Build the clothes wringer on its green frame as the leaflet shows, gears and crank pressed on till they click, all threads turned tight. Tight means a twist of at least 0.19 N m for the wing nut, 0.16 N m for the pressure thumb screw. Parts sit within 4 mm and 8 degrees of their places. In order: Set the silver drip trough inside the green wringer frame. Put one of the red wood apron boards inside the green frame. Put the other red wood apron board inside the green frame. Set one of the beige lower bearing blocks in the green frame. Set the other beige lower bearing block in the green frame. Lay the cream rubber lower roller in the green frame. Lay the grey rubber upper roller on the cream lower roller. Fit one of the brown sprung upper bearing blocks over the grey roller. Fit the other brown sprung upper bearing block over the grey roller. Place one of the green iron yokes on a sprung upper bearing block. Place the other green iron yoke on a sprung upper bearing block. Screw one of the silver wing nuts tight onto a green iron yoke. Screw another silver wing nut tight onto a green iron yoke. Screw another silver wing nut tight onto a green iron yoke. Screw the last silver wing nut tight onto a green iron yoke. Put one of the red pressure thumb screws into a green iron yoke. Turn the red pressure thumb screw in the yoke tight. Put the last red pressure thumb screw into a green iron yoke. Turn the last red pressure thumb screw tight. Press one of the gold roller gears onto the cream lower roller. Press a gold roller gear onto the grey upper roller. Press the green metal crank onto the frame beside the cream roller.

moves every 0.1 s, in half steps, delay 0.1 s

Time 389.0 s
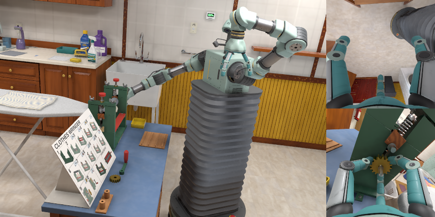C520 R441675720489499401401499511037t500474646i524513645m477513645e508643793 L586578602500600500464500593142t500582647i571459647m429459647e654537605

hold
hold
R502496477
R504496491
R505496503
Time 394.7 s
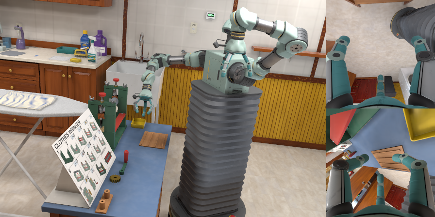C520 R486678702494579439586535536063t500461646i534520646m466520647e502615806 L586579600500600500464500593142t500582647i571459647m429459647e655537605

R498498454528420550500
R491496454528418547500
R486496454527418544500e470448400
R484496454525416540500e476448399
R483494456525416537500
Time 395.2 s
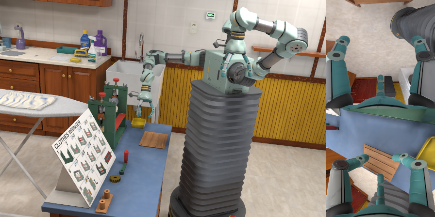C520 R485678693495589454534545583063t500461646i534520646m466520647e494606788 L586579600500600500464500593142t500582647i571459647m429459647e655537605

R483496461521426530500
R488496469518442523500
R493496483512464514500
R497496493505482506500
hold
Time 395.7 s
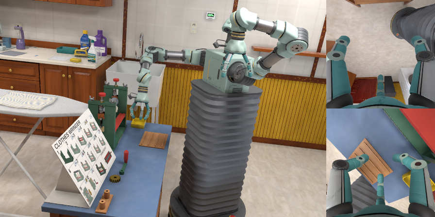C520 R481678685497594466481533593063t500461646i534520646m466520647e492597771 L587579600500600500463500593142t500582647i571459647m429459647e655537604

hold
hold
hold
B502503500
B505509500
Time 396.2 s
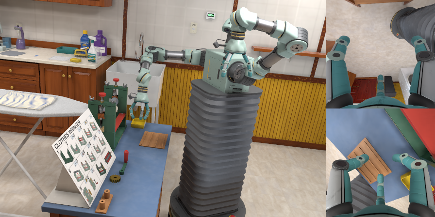C520 R481678685497594467478532592063t500461646i534520646m466520647e492597770 L587578600500600500464500593142t500582647i571459647m429459647e655537604

B510518500
B514526500
B519535500
B523542500
B527548499
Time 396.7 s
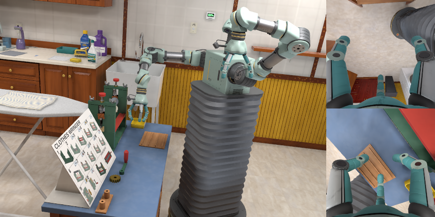C520 R479678674497594466479532592063t500461646i534520646m466520647e490597758 L585578590500600500464500593142t500582647i571459647m429459647e653537593

B529552499
B531557500
B533561500
B535563500
B536564499
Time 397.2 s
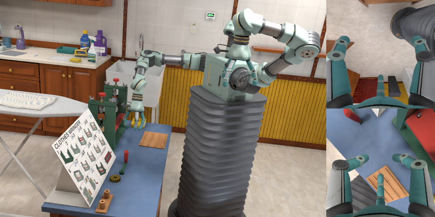C520 R475678643497594466479532592063t500461646i534520646m466520647e486597728 L581578558500600500464500593142t500582647i571459647m429459647e649537562

B536565500
B535564500
B534562500
B532558499
B530554499
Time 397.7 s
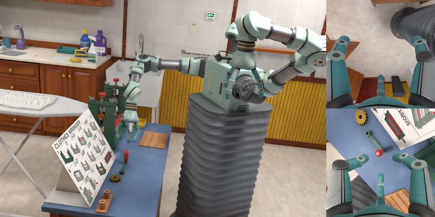C520 R470678605497594467479532592063t500461646i534520646m466520647e481597691 L575579520500600500464500593142t500582647i571459647m429459647e644537525

B527548500
B523542500
B519535500
B516528500
B512521500
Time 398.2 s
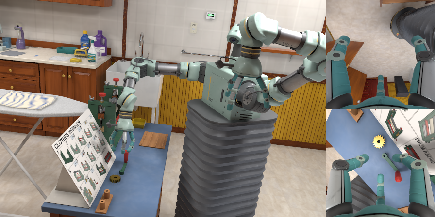C520 R466678579497594467479532592063t500461646i534520646m466520647e478597665 L572579493500600500464500593142t500582647i571459647m429459647e640537498

B507512500
hold
hold
hold
hold
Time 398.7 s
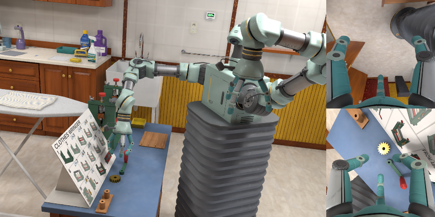C520 R466678572497594467479532592063t500461646i534520646m466520647e477597658 L571579487500600500464500593142t500582647i571459647m429459647e639537491

hold
hold
R501498498
hold
hold
